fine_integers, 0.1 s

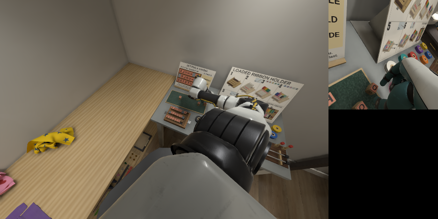R 200 -658 69, 0 0 -100, -66 -75 0, 13, tips 15 27 124, 16 66 125, 6 43 74, -10 40 66, -22 39 60. Base. Head -44 55. Camera 41 -57 737, 41 -39 -82, -70 -71 0
20017,-65848,6875,-29401,11023,-65,1275,1481,2718,12449,1557,6647,12507,591,4340,7427,-991,3995,6573,-2167,3866,5952,0,0,0,-7745,9657

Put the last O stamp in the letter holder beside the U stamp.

19781,-67134,5763,-29062,11939,-29,1260,1496,2722,12451,1501,6630,12503,579,4355,7455,-991,3997,6541,-2148,3860,5952,19,12,1,-7718,9655
